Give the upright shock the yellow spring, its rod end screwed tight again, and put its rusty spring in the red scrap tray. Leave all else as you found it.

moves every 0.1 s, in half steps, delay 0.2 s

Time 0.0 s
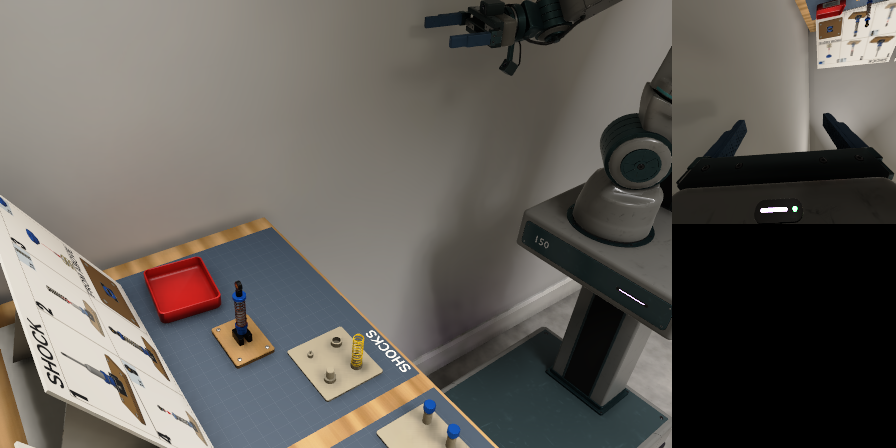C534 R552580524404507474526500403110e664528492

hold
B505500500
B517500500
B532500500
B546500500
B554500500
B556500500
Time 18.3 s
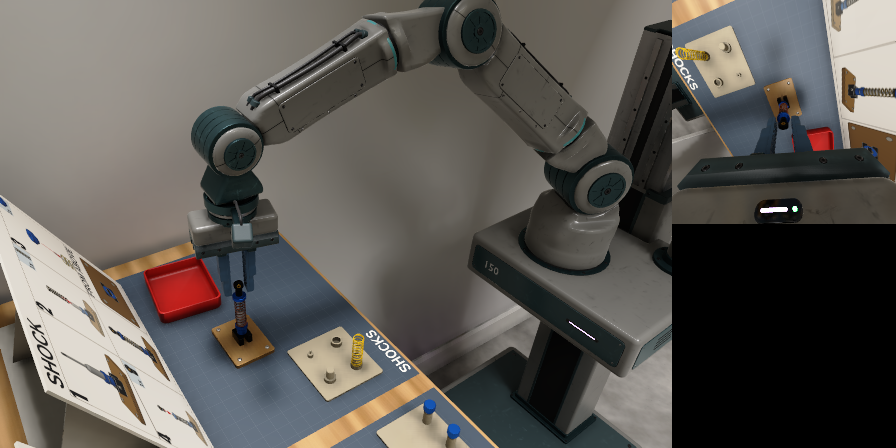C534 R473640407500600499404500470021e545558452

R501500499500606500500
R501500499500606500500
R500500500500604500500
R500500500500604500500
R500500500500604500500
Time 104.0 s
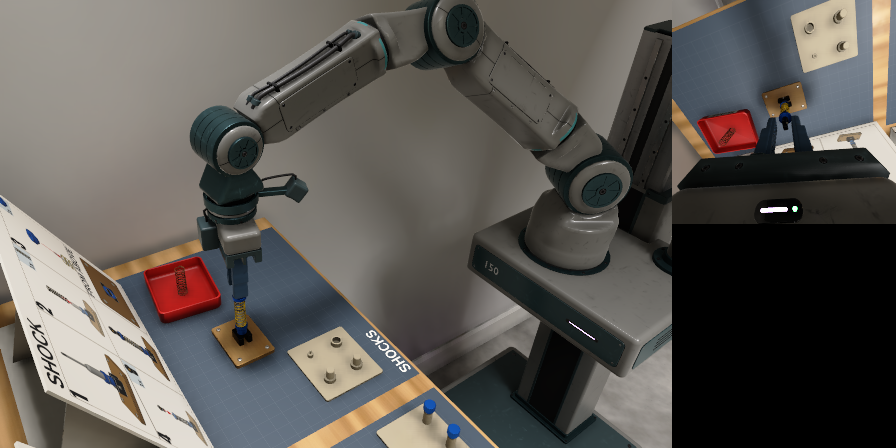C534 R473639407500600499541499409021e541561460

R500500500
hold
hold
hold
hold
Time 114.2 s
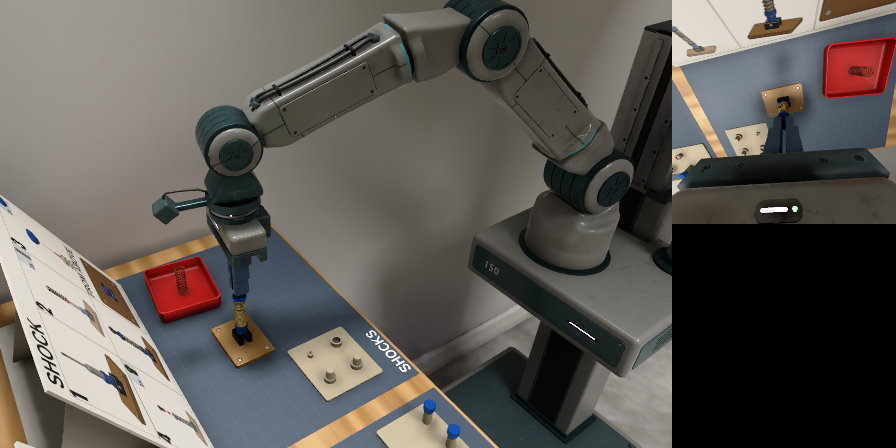C534 R474640407501600499461501592005e551556441

R497498500500604500500
R497498500500604500500
R497498500500606500500
R497498500500606500500
R499498501501604501500
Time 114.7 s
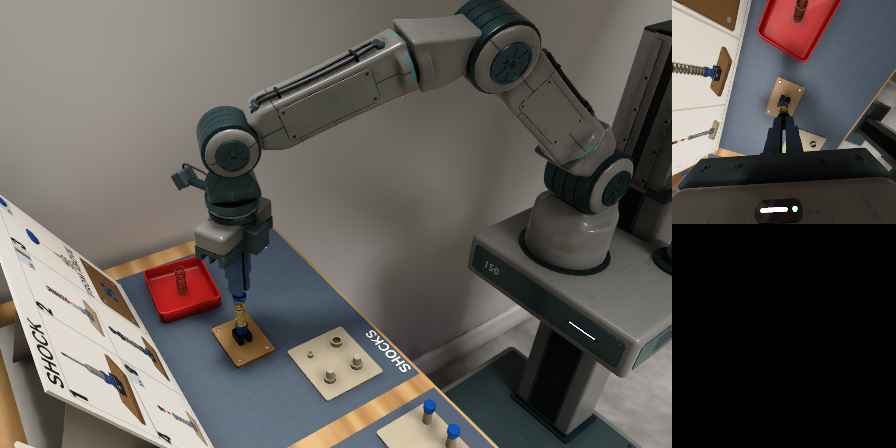C534 R474640407501600499555501584005e553557435

R499498501501604501500
R499498501500606500500
R499498501500606500500
R500498503500604500500
R501498501500604500500
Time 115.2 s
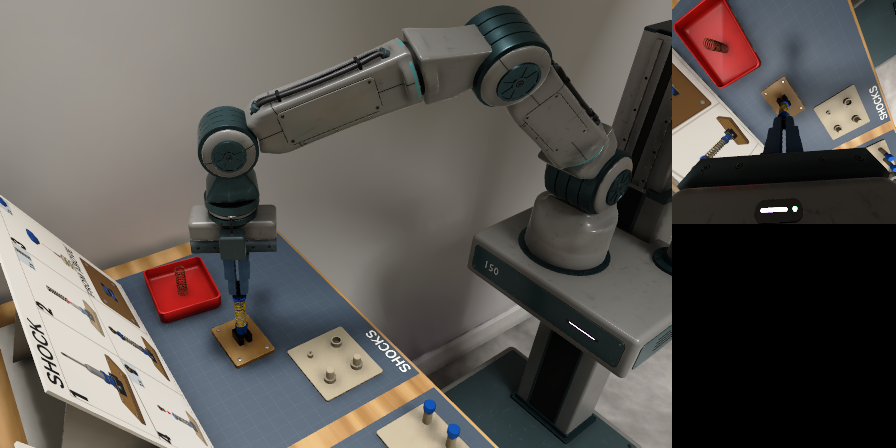C534 R473640407501600499600499500005e555559428

R501498501500604500500
R501498501500604500500
R503498500500598500516
R503498500500562500500
hold
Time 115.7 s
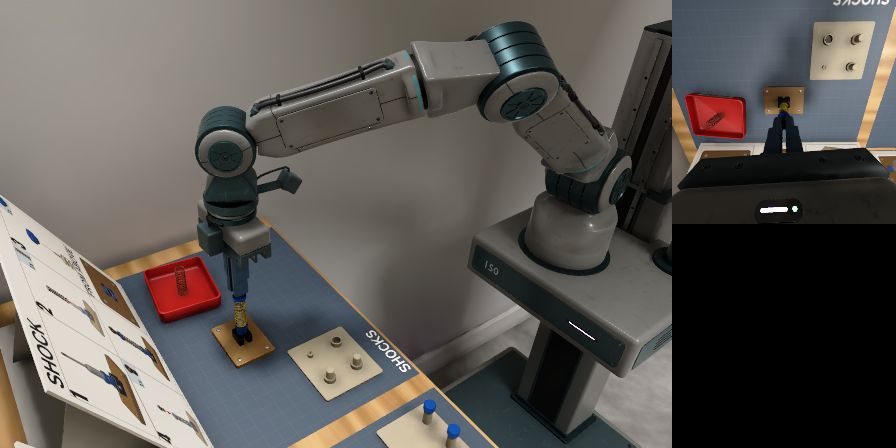C534 R473640407500600499557499418006e557561422

hold
hold
hold
R500500500500458500500
R499500501500414500500
R500498503500396500500
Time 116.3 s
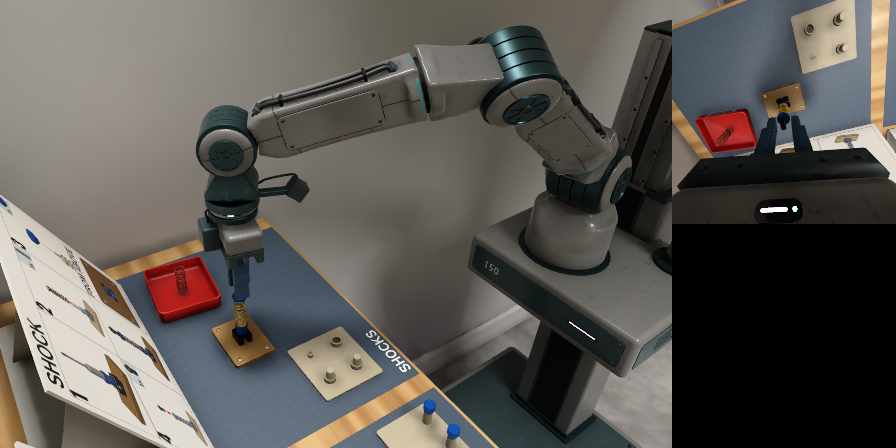C534 R473640407500600499541499409021e558562420

R501498501500394500500
R500500500500394500500
R499500501500396500500
R500500500500396500500
R500500500500396500500
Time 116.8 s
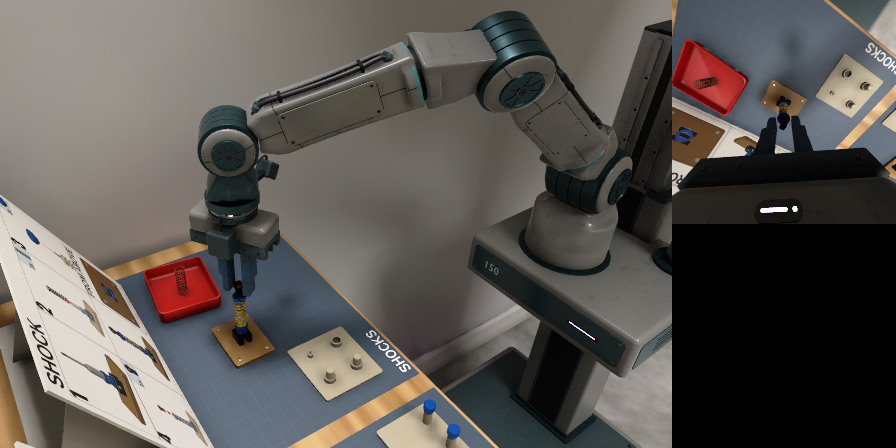C534 R473640407501600499597499476021e556559426

R500500500500396500500
R499500501500396500500
R500500500500394500500
R500500500500394500500
R500500500500396500500
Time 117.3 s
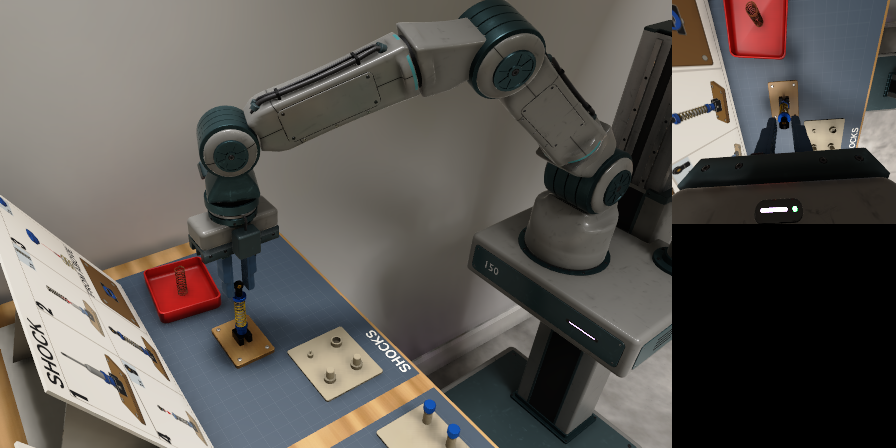C534 R473640407500600499574500567021e554557433

R501500501500396500500
R500500500500396500500
R499500501500396500500
R499500501500394500500
R500500500500394500500
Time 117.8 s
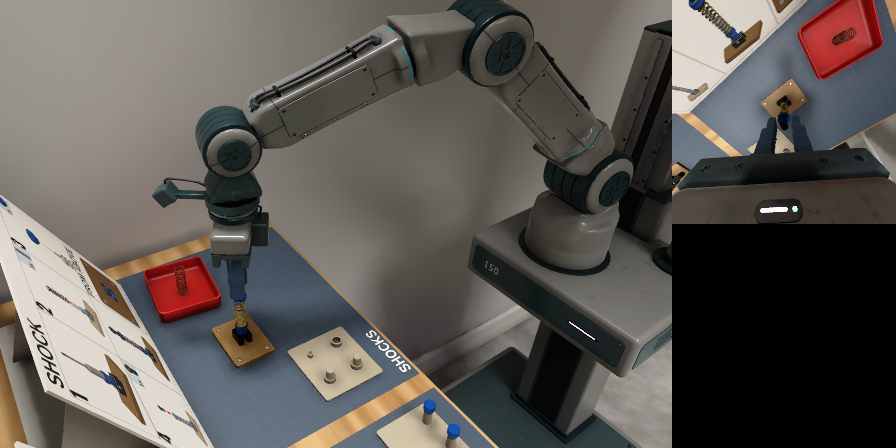C534 R473640407500600499486501599021e551556439

R500500500500396500500
R500500500500396500500
R500500500500396500500
R500500500500396500500
R500500500500396500500
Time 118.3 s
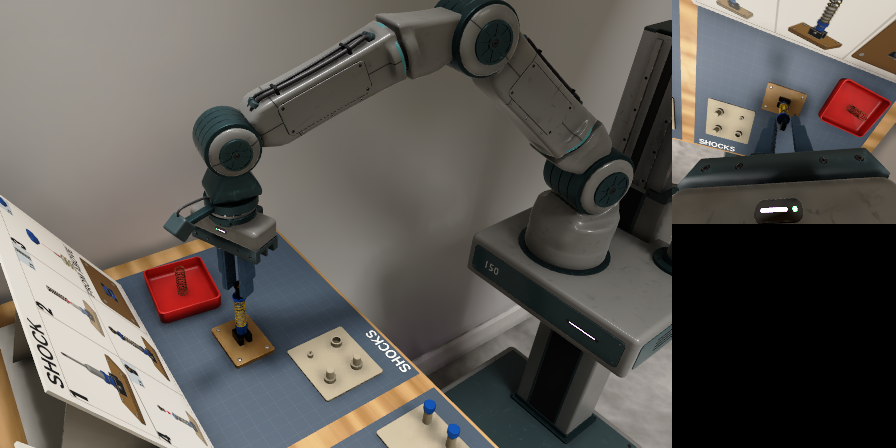C534 R473640407501600499410501543021e548557445

R501500501500396500500
R501500501500394500500
R500502500500394500500
R497502500500396500500
R500500500500396500500
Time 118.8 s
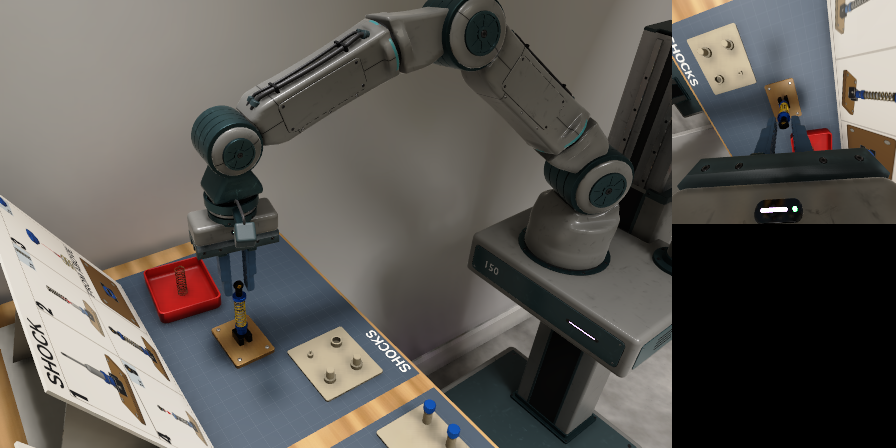C534 R474640407501600499414500449021e546558451

R500500500499396501500
R500500500499396501500
R500500500500396500500
R500500500500402500500
R500500500500438500500
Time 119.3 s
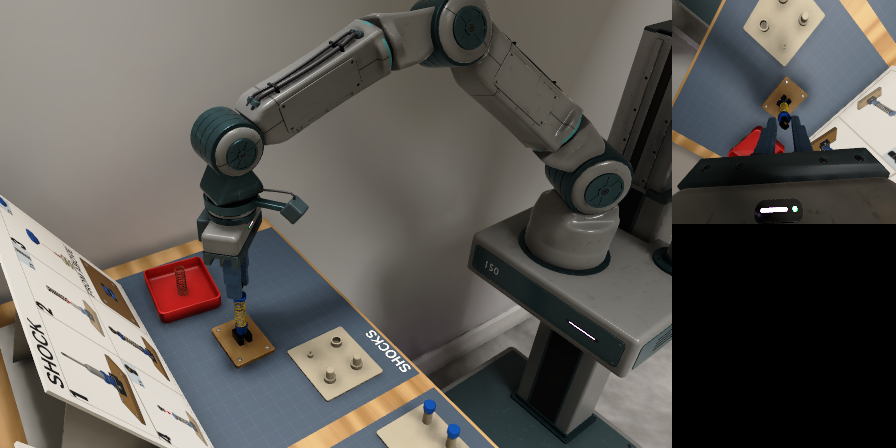C534 R473640407500600499495499400021e543560457

hold
hold
R500500500500500500479
hold
hold
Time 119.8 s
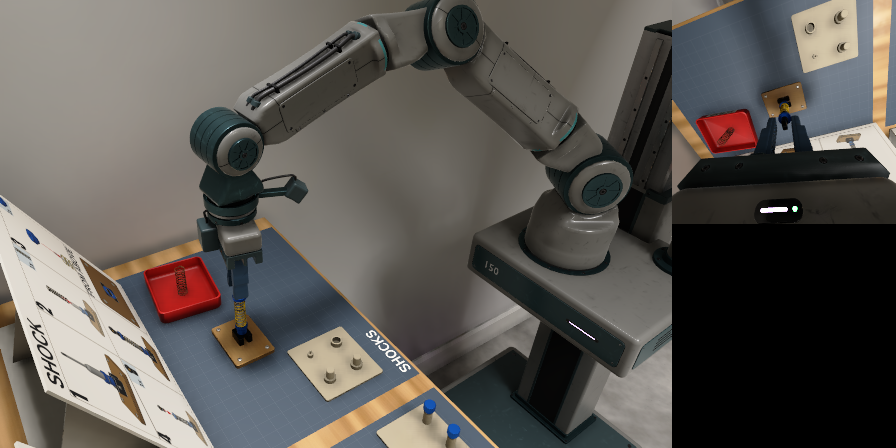C534 R473640407500600499541499409021e541561459

hold
hold
hold
R500500503500546500500
R500500503500590500500
R501500501500608500500
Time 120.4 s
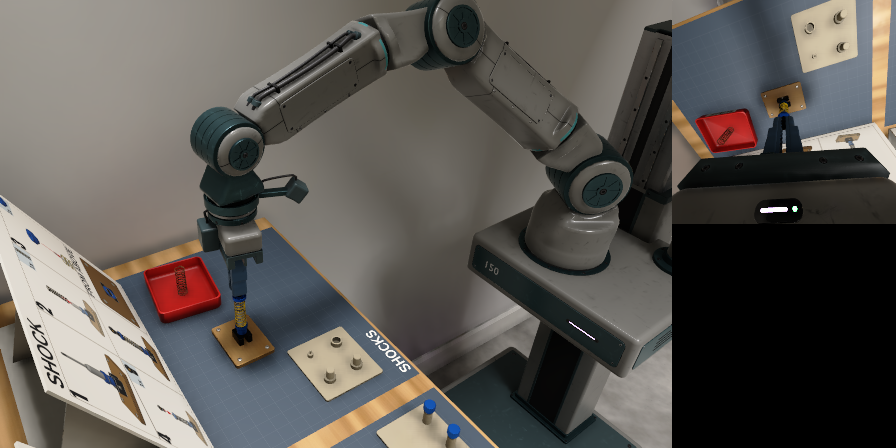C534 R473640407500600499541499409005e541561459

R501500501500610500500
R501500501499608499500
R500500500499608499500
R500500500500608497500
R500500500501608499500
